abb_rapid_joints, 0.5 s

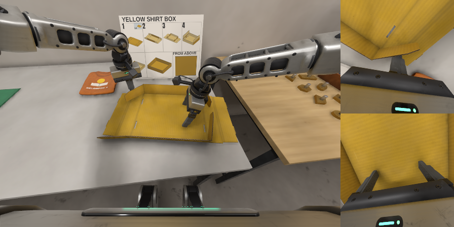R joints 100 32 -116 104 -82 54 -18, 423 -65 17, 2 26 -97, 100 -8 0, 110. L joints 105 26 -124 73 -68 69 -117, 540 183 44, 0 1 -100, -41 91 1, 0. Torso joints 334. Base. Head 0 52. Camera 114 0 401, 62 0 -78, 0 -100 0
T_ROB_R: MoveAbsJ [99.9,31.8,-115.8,104.4,-81.7,53.8,-17.7], vmax, fine, tool0;
T_ROB_R: g_MoveTo 109.8;
T_ROB_L: MoveAbsJ [105.4,25.9,-124.5,73.4,-67.8,69.0,-116.9], vmax, fine, tool0;
T_ROB_L: g_MoveTo 0.0;
Set_torso [333.8];
Set_base [0.0,0.0,0.0];
Set_head [0.1,51.5];

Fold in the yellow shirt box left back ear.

T_ROB_R: MoveAbsJ [99.2,31.5,-116.1,104.0,-82.1,53.2,-17.8], vmax, fine, tool0;
T_ROB_R: g_MoveTo 110.0;
T_ROB_L: MoveAbsJ [105.4,20.9,-122.2,77.5,-69.0,68.8,-115.6], vmax, fine, tool0;
Set_base [0.1,0.0,0.0];
Set_head [0.2,51.5];
